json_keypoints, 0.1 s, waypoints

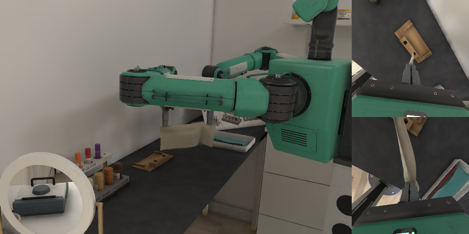R 491 -21 176, 1 0 -100, 84 -55 0, 3. L 598 147 175, 0 -1 -100, 83 -55 1, 2. Base. Camera -333 1116 567, 65 -72 -26, -74 -67 3
{"right": {"points": [490.4, -21.5, 295.6, 481.6, -14.8, 175.6, 500.7, -27.2, 175.7]}, "left": {"points": [597.6, 147.7, 294.7, 607.2, 140.6, 174.8, 588.6, 152.8, 174.6]}, "base": [0.0, 0.0, 0.000]}

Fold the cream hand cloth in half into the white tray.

{"right": {"points": [491.2, -21.2, 296.4, 481.4, -13.9, 176.4, 501.8, -27.6, 176.4]}, "left": {"points": [598.8, 148.5, 295.0, 608.6, 141.4, 175.0, 588.7, 154.8, 175.0]}, "base": [0.0, 0.0, -0.168]}
